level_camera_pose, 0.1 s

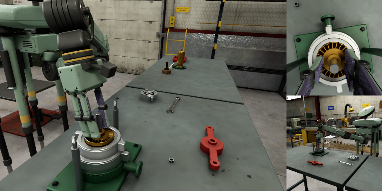R -98 233 372, 22 97 -12, -47 0 -88, 36. Base. Camera 359, 2 38 92, 100 -4 0
R475558343522597488453500412036 B500500500

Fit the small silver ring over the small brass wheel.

R475557343
